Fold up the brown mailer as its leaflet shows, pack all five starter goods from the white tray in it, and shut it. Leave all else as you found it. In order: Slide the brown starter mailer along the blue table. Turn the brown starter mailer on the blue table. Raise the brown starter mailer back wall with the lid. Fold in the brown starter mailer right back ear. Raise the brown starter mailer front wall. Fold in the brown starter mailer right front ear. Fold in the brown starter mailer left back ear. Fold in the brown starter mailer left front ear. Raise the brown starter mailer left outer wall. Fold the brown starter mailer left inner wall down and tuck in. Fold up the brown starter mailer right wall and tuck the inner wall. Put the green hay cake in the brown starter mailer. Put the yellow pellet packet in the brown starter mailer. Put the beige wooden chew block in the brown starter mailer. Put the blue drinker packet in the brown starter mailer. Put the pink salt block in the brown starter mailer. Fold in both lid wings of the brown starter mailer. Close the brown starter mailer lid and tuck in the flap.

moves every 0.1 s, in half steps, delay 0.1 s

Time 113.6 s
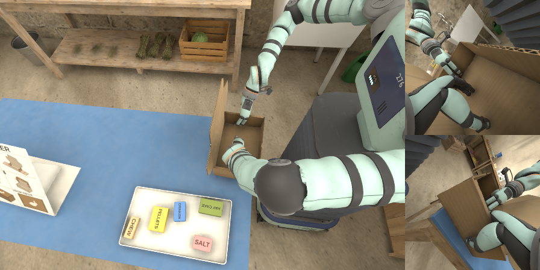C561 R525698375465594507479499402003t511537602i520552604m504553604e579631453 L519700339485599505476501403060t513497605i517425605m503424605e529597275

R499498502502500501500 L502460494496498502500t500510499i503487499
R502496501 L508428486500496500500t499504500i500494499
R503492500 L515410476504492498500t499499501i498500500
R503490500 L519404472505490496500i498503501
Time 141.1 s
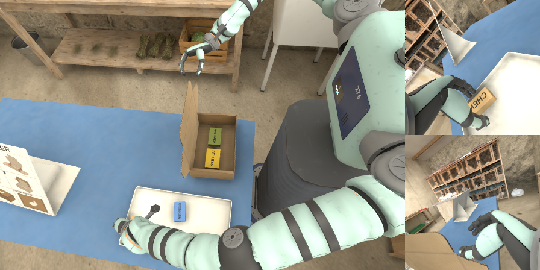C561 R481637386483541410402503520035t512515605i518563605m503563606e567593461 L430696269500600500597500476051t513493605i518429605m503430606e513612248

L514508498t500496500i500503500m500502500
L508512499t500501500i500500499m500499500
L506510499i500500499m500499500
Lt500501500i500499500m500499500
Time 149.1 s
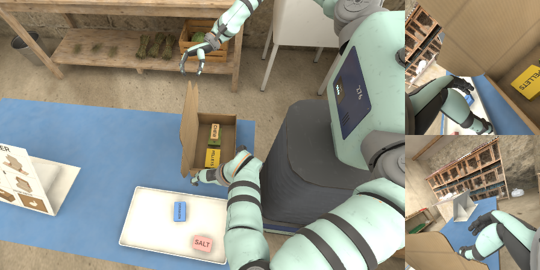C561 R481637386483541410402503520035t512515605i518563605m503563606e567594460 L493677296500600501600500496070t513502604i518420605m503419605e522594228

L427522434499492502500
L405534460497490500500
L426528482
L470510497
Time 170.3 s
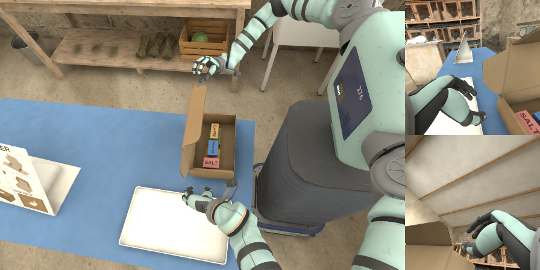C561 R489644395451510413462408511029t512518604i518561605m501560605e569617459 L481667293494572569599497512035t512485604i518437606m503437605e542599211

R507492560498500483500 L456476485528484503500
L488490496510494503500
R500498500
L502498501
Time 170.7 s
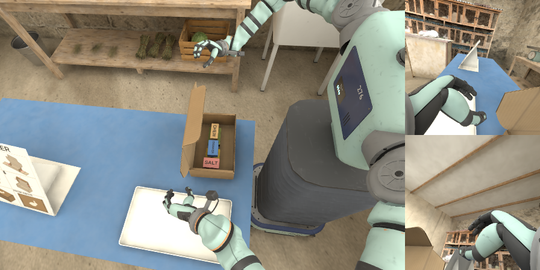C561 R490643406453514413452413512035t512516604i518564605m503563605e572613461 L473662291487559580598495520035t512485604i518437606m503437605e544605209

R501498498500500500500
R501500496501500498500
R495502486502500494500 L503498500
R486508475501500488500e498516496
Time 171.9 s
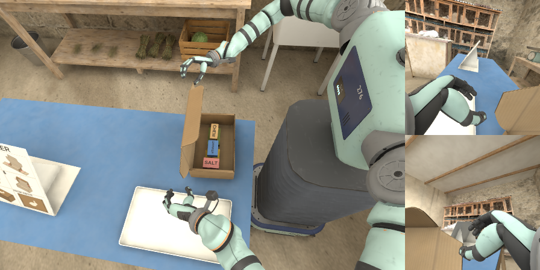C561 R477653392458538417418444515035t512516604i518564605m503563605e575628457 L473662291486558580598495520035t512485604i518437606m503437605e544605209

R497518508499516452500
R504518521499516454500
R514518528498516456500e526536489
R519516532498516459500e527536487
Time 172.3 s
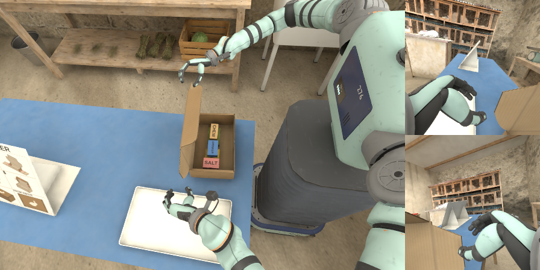C561 R477658395466550421406477526036t513515604i518564605m503563605e581637454 L473662291486558580598495520035t512485604i518437606m503437605e544605209

R521514533501514466500e524532488
R523510529500512473500e520522490
R519508524500508480500e516516492
R514504515501506486500e508510493
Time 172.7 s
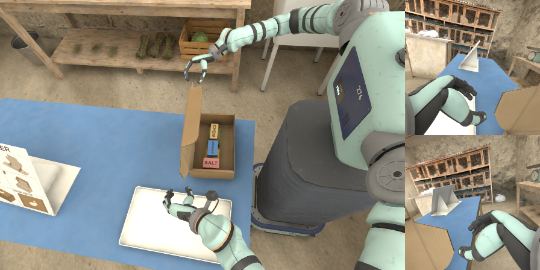C561 R481661401471557423407501536036t513515604i518564605m503563605e586642452 L473662291486558580598495520035t512485604i518437606m503437605e544605209

R507500508e502506497
hold
hold
hold
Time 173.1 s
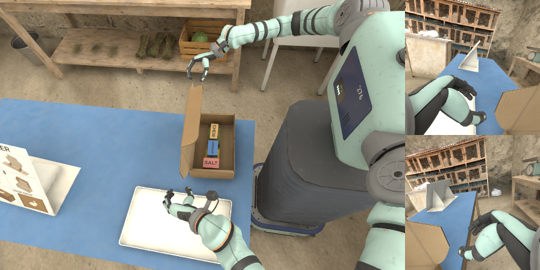C561 R482662403472558424408505538036t513515604i518564605m503563605e586643452 L473662291486558580598495520035t512485604i518437606m503437605e544605209

hold
hold
R504496501
R506496502
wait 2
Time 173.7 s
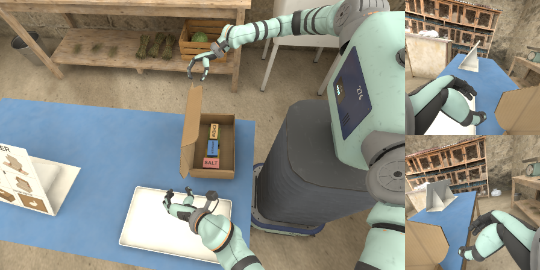C561 R483661403472558424408505538036t513515604i518564605m503563605e587642452 L473662291486558580598495520035t512485604i518437606m503437605e544605209

hold
R492498477500494503500t499505500i500495500m500495500 L503494520500504503500t500496500i500506500m500505500
R485498454501488506500 L506492539501510506500e490526510
R487496443501486506500 L506494552501514506500t500496500i500506500e484532515
R494496441500486503500t500504500i500495500m500495500 L507498558500514503500t500496500i500506500m500505500
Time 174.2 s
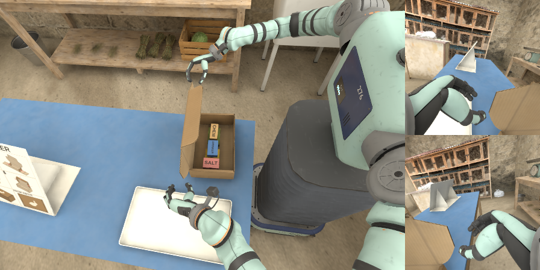C561 R481662397475558423405502532028t512519604i518560605m503559605e582645449 L473662296489558581599497516028t513482604i518442606m503441605e542609211

R498496446500490500500i500495500m500495500 L505496554500510500500t500496500i500506500
R499496457500494500500t500503500 L505496544500506500500t500496500i500506499m500505500
R500498470t500503500i500495500m500495500 L506496529t500496500i500506499m500505500
R500496483t500504500i500495500m500495500 L505496516t500496500i500506500m500505500
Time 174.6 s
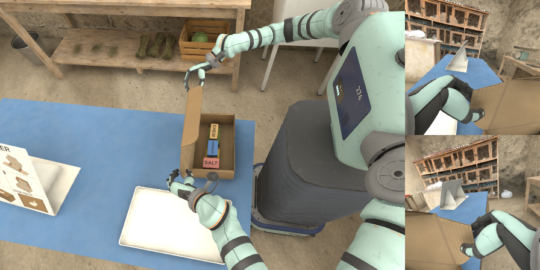C561 R480662386480558421403502526020t513522604i518555605m503554605e578647446 L474662307494558581600498509018t513478604i518449605m503446605e537611215

R503496492500502500500t500504500i500495500m500495500 L504498508500498500500t500496500m500505500
R504498498500504500500t500504500i500495500m500495500 L503498502500496500500t500496500i500504500m500505500
R503498500500508500500t500504500i500495500m500495500 L503498500500492500500t500496500i500506500m500505500
R504498498500514500500t500504500i500495500m500495500 L504496501500484500500t500496500m500505500
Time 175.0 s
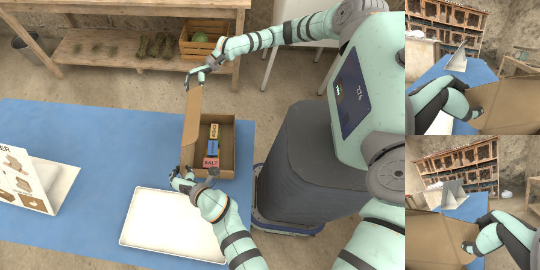C561 R480662385478558422404502528010t513526604i518549605m503548605e578649444 L474662309492558581599498511008t513473604i518454605m503452605e537613216

R510498497500530500500t500504500i500494500m500495500 L510496503500464500500t500495500m500505500e517558508
R514496495500546500500t500504500 L519498504499444502500t500495500m500505500e527606520
R520496493502556501500t500501500m500499500 L525496503499436502500t500499500i500503499m500501500e534638545
R523496489502562501500t501507498i499495498m501496498 L527496507499436502500t501492497i499508497m500502498e541656575
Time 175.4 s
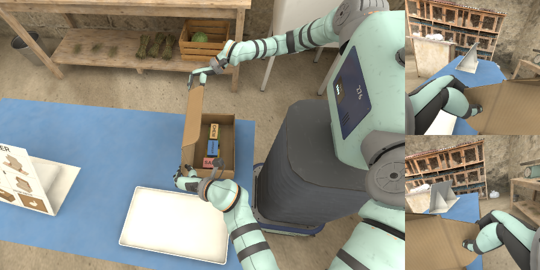C561 R481662384459558430414502552002t512529605i518543606m503545606e584661432 L476662309468558575591498541002t512471605i518457606m503456606e542632220

R524496488502562501500t502514494i499491495m501493496 L526498512499438502500t503484494i498512495m500505497e549658606
R526498482502558501500t504520492i499489494m501491495 L528498516499442502500t504479491i498513494m501507496e556644629
R527496477500548500500i499491495e511530398 L528498519499450502500e555612631
R523494472500538500500t504517493m501490494e500514433 L528496523499460502500e549580621
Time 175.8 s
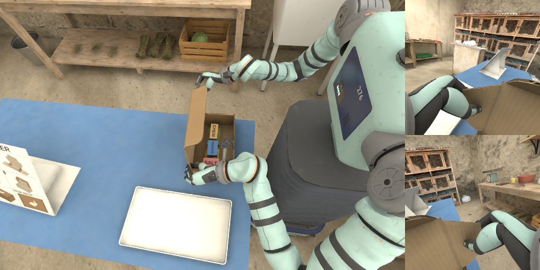C561 R485662382433559454444501583000t511532603i520540604m503545606e588672407 L481662310440559554566499575000t511469604i516459605m504456605e553661244

R518496469500530500500e493506452 L523496529499468502500t504483493i499513494m500507496e542556611
R514496468500524500500t504514494i497489495e487502460 L519498532500474500500i498514493e536538599
R508498469500520500500e489502462 L513498530500480500500e526524582
R504498471500514500500 L508498526500486500500e518514563
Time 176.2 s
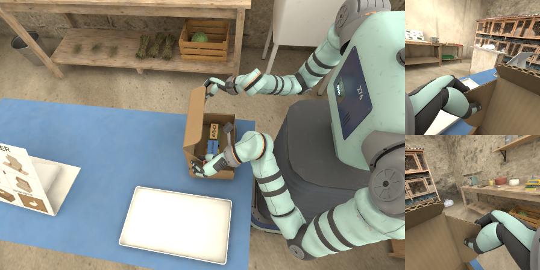C561 R489661378425559470464501593000t513533603i521543605m505544605e587673398 L485661315429559538547499588000t513468604i517457606m504458604e561670264

R502496477502506501500i495488494m499493497 L506498519m500503498e509506539
R502496484 L504498515
R501498488500498500500t500518493m499497499
hold
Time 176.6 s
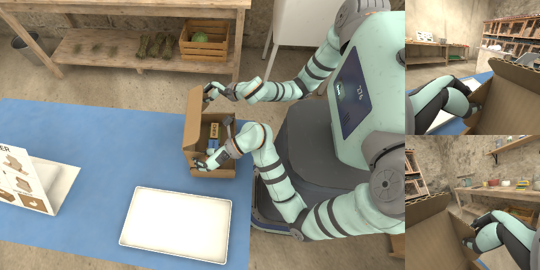C561 R489661375423559475469500595000t516531604i524543605m504540603e586673395 L485661317427559534542499591000t514468604i517456606m504458604e563671269

L502496507502502501500
Ri493487493
R501496496t500514495i493487494m500498499 Lt500487495i499513495m500502499
R498496503500486497500t500504499i498497499m500499500 L502496497501508498500t500496499i500504499m500501500
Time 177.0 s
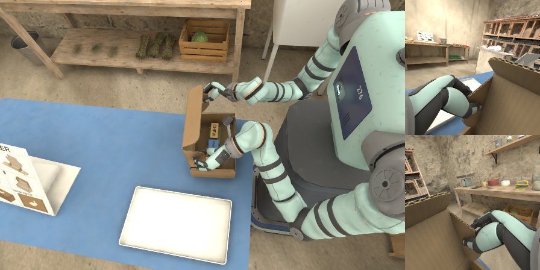C561 R489661375423559475470501595000t515531604i521543605m503541604e586673395 L485661317427559534542499591000t514468604i517456606m503458604e563671269

R493496512498478496500t501499500i502500500m500500499e491494553 L502496487501514496500t500501500i500499500m500499500
R491496518500476497500t501499500i502501500m500501500e490490564 L499496482500516497500t500501500i500498500m500499500
R492496521500478500500t501498500i502502500m500502500e495490561 L493498480500518500500t500502499i500496500m500498499e497492453
R493496522500482500500t501498500i502503500m500502500 L491498478500518500500t500502500i500496500m500497500e502494457
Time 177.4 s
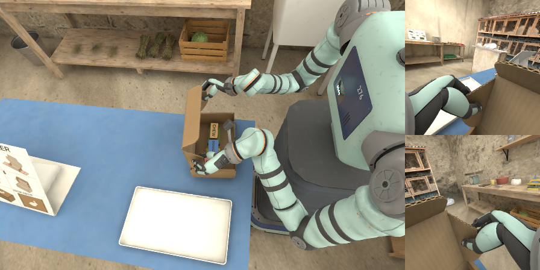C561 R487661378429560463455502589002t516529604i523545605m503543604e585671406 L484661314432560542552498586002t514470604i517456606m503456604e563670261

R496496522500486500500t499494500i501508500m500509500 L494496478500514500500t500506500i500491499m500493500e506494465
R510496527500492500500t498489500i499513500m500517500 L509494472502508501500t499511500i500484499m500487501e525500473
R528496533t498485500i497516500m501516500 L525496463t499516500i501481498m500484501e543508479
R539494539500502500500t498482500i496518500m501517501 L534494458500498500500t499518500i501480499m500483501e544506478
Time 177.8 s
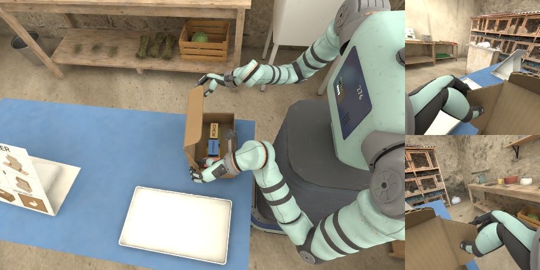C561 R489661384432560458449502586025t514519605i523557605m503557604e588670415 L486661308435560547558498582024t513480604i517443605m503444604e568670255

R533492542t498485500i497515500m501515501 L531492455500496500500t499515501i501485500m500484501
R508486553498502503500t499492500i497510500 L504486448502496504500t500508500
R479480562498502506500m500506500 L474480441502498507500t500503500
R455486551e474480538 L451486451i500499500e475480457
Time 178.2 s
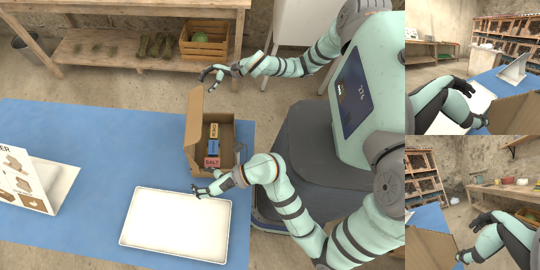C561 R491658396430558459450502587053t513506605i519571605m504571605e592668422 L487658296433558547556498583052t513493604i518428605m503429605e573669247

R446496532499500502500i499501500e463482527 L444496468e463480473
R460500517 L458500483
R480498510 L479498492
R496496505
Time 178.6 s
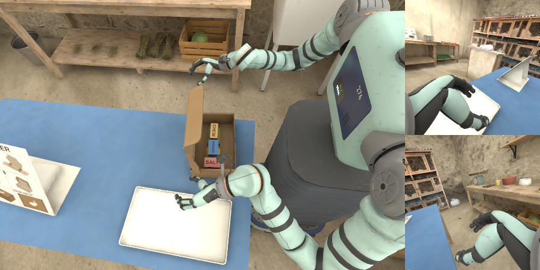C561 R482659401430557458450502587053t513506605i518572605m504572605e587665425 L477659292433558547556498583053t513493604i518428605m503428605e567666243

hold
L503496500
hold
hold
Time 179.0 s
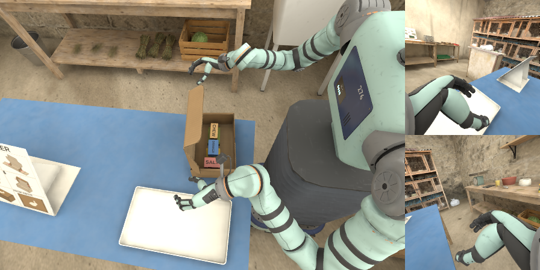C561 R482658401429557458450502587053t513506605i518572605m504572605e586665425 L477658292433557547556498583053t513493604i518428605m503428605e567666243

hold
R503496500 L503498502
hold
hold
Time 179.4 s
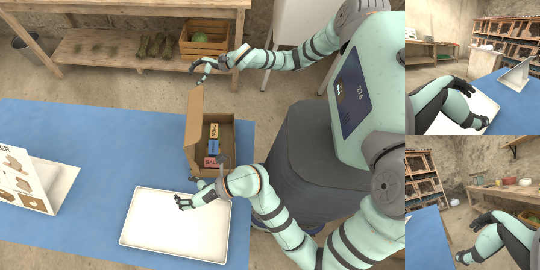C561 R482658401429557458450502587053t513506605i518572605m504572605e586665425 L477659292433557547556498583053t513493604i518428605m503428605e567666243

hold
R501498478500500503500 L503496522502500504500
R501498458499500504500 L508496543
R509498454499500504500 L515496546500500503500e495512534
R517496458 L521496543500502503500e499508524
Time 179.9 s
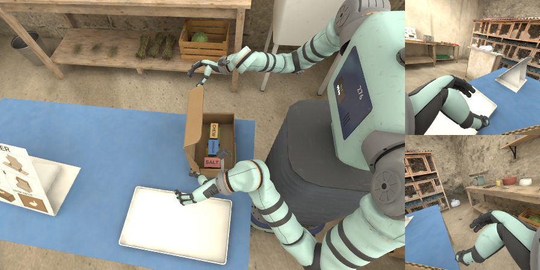C561 R482658395428556458450501587053t513506605i518572605m504572605e586667420 L478658298432556547556499583053t513493604i518428605m503428605e566668249

R519496457500492500500 L522496541502508501500e499504514
R517496458500482500500 L519496542500518500500
R505498456499464502500e494480545 L509496542500536500500t500501500
R495498456499448502500e482458578 L498496543502552501500
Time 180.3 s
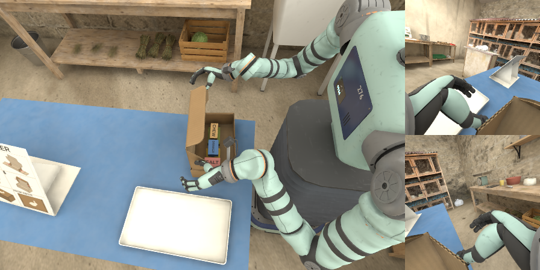C561 R485658386432555451442501582052t512507605i518572605m504572605e586666422 L482658307436555554564499577051t512491604i518428605m503428605e564667247

R488498456498438499500 L491498543503562500500t501503500
R486498462498440499500 L489498539501560498500t501505501
R493496480500462500500t501496500 L493496520500538500500t502506501e465454454
R499494494t501495500 L499496504t502505500e486478479
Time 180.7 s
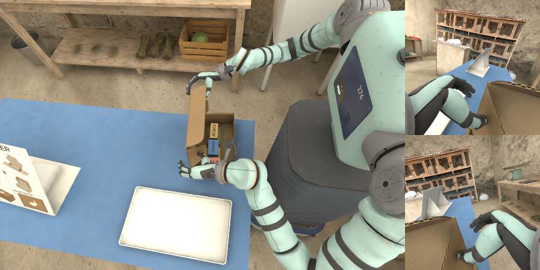C561 R483658377458555428414501551051t512509605i518572605m504572605e580655438 L481658317464555575590499544051t511492605i518428605m503428605e555656233

Rt502496500 L504496501
Rt502496500 Lt502503500
Lt503502500
R499498494500492500500t501503500i500496500m500496500 L499498504500508500500t502497500i500504500m500504500
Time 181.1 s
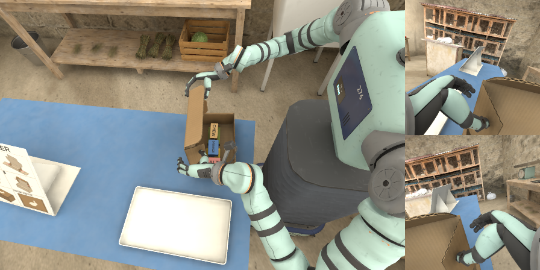C561 R483658376460555427413501549054t512506605i518572605m504572605e580655438 L481658317466555576591499542055t512496605i518428605m503428605e555655232

R494500478499468502500t501504500i500495500m500495500 L494500518500532500500t501496500i500505500m500505500
R491500466499446502500t501505500i500495500m500495500 L491500528502552501500t500495500i500505500m500505500
R486498462498444499500t501505500i500495500m500495500 L488498533502556501500t500495500i500505500m500505500
R485496469498456499500t501505500i500495500m500495500 L487496530500546500500t500495500i500505500m500505500
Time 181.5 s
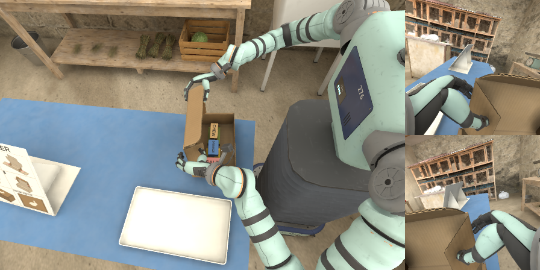C561 R482659371481555418403501523045t512510604i518567605m504567605e570641446 L480658322487554583599499516047t512492604i518433605m503433606e546643226

R490496483500474500500t501499500i500495500m500495500 L491496518500526500500t501500500i500505500m500505500
R498496493t501498500i500495500m500495500 L500494507500510500500i500505500m500505500
R502494497i500495500m500495500 L504496505i500505500m500506500
R502496494500498500500i500495500m500495500 L502496507502502501500i500505500m500506500
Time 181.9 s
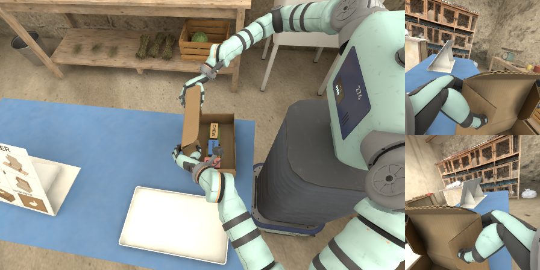C561 R480659367495555416400501507039t512510604i518561605m504561605e565635448 L479658325502555584600499499039t512491604i518439605m503439606e540637225

R499498494i500495500m500495500 Li500505500m500506500
R499498494500498500500i500495500m500495500 L498498503500502500500i500505500m500506500
R499498494i500495500m500495500 L496498505i500505500m500500499
R499498494i500495500m500495500 L499498504i500505500
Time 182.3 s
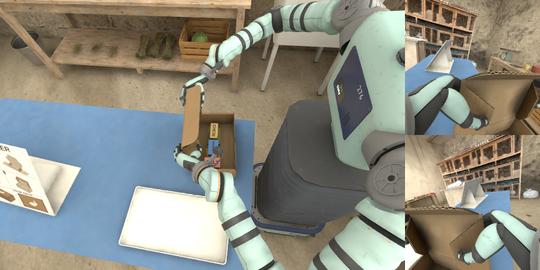C561 R480658366497554416400501505034t512509604i518556605m504555605e563634447 L478658326503554584600500497035t511493604i518444605m503446606e539636226

R499498494500498500500t501504500i500498499m500499499 L501498506500502500500i500505500
Rt502520497i500490496m500496497 Li500506500m500499500
Rt504535491i499482492m500492496 Lt502486499i499506498m500503499
R501496498t505540486i499478490m500489495 L502496501t503471494i499514493m500509497
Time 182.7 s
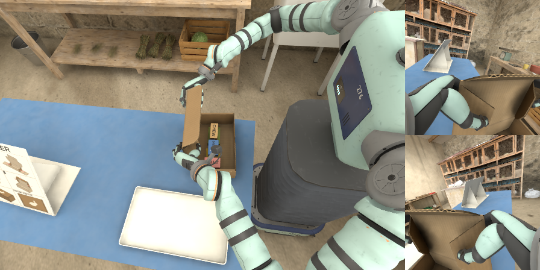C561 R480659366498554416400501504022t512516604i518550604m504552604e562634447 L478658327504554584600499496034t512493604i518449606m503444605e539636226

Rt503527490 Lt504458486i499521488m501513495
Rt501515494i499482492m500492498 Lt503467488i499520489
Rt501515494 Lt502479492i499520490m500510498
Rt501518493i499482492m501492498 Lt502479491i499523488m500507498
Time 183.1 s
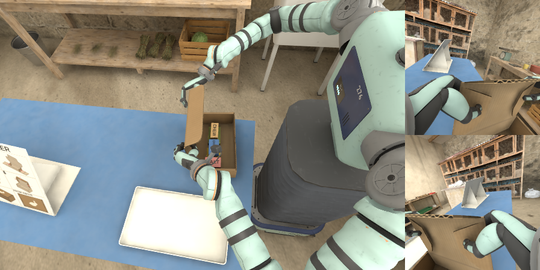C561 R479658365497554416400501504003t513529602i517544603m503545602e562634447 L478658327504554584600499496003t513471601i517456602m504454601e539636226

Rt501516494i499487494m501495498 Lt501485495i499518492m500504500
Rt501521492i498485494m501492498 Li499517492m500505499
Ri499484493m500491497 Lt501483493
Rt501522492i499483493 Lt502479492i498520491m500508498
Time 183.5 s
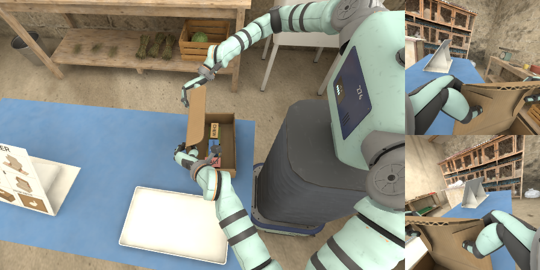C561 R479658366497554416400501504003t513527603i517542604m504543604e563634447 L478658327504554584600499496003t512473603i517458604m503457603e539636226

hold
Rt502524491m502492496 Lt502477491i498520490m501508497
Rt501520493i499488494m502493497 Lt502479493i498516492m501506497
R502498501t500508498i499496498m500498499 L503498500t501492498i499505498m501501499
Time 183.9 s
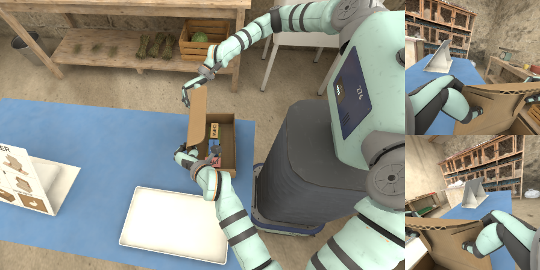C561 R479658366497554416400501504003t512525604i518540604m504541604e563634447 L478658327504554584600499496003t512475603i518460605m502459603e539636226

R502498504t500500499i500501500m498501500 L502498497t500500499i500498500m500499500
R502498511t500499500i501502500m498502500 L501498488i500498500m500498500
R502498524t500499500i501502500m499502500 L501498476t500501499i500498499m500498499
R504496545t500498500i500502500m499503500 L501496456t500501500i500498500m500497500e509464467
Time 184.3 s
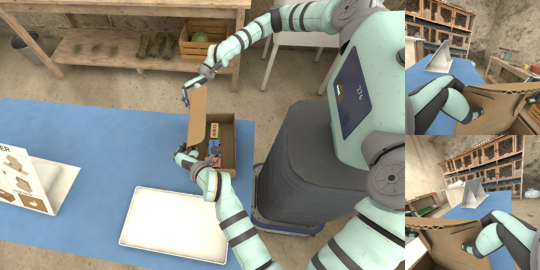C561 R479659368497554416400501504008t512523604i517543605m503544605e563633448 L478658325504554584600499496008t512477603i518457605m502457604e540634224

R505496561t500496500i500507500m499507500 L501496438t500504500i500493499m500492500
R508496570t500491500i500518500m500517500 L499498427t500510501i500481500m499484501
R512500571504500501500t500486500i500522500m500520500 L499490427497502500500t500515501i500477500m500481501
R539514541521502498500t500484500i500522500m501521500 L499448454480512500500t500517501i500477500m501480501
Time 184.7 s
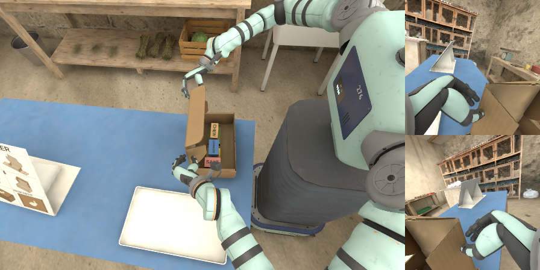C561 R480658381497555416400501504026t512517604i518554605m502555605e570628454 L477658312504554584600499496026t512484604i518445605m502445604e543622214

R568528508541502495500t500484500i500518500m501518500 L499406484460520500500t501513500i500485500m501484500
R582532496549502494500t501491500 L499390504450522503500t501507500m501489500
R584532495549504494500t501497500 L502396524448524503500t500501500
R578532493548504496500t500501500 L507418560446526505500t500498500
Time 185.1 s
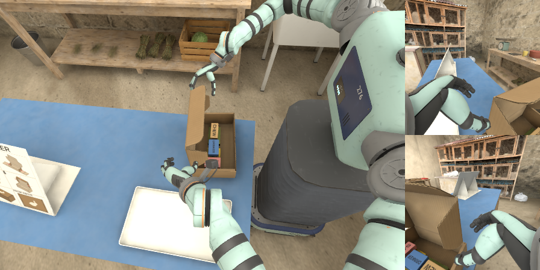C561 R495666385498577436400503507062t513501604i518575605m503575605e576623459 L477640308513576564598498483059t513498604i518426605m503427605e534595216

R566532489542504497500 L508440593445528507500t500498500
R538534479525502496500t500501500 L506454609446526509500
R513534472508500499500 L505460611447524511500
R503532470503500500500 L506480609464516508500
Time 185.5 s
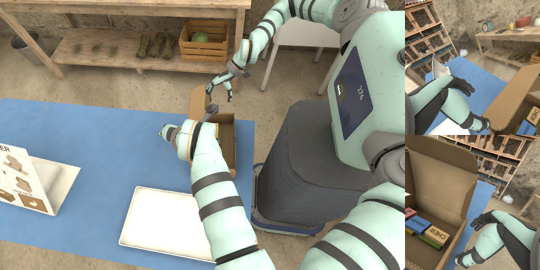C561 R506674382498590457401503510062t513502604i518576605m503576605e576629456 L478629327517595525593492465058t513496604i518426605m503425605e515584241

R503530470 L509502609481508506500
R504516478 L511516606493504502500
L511522596
L507516558
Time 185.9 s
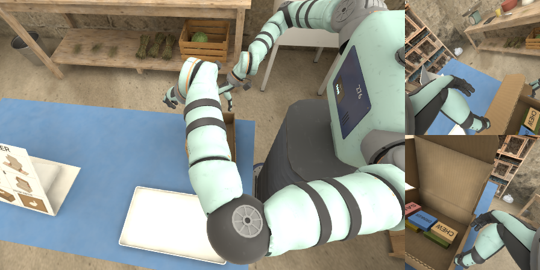C561 R506679377498591458401503510062t513502604i518576605m503576605e574634453 L480631350516598510591489461058t513496604i518426605m503425605e508583265

L502506517
L501498498
L501496496502500501500
hold
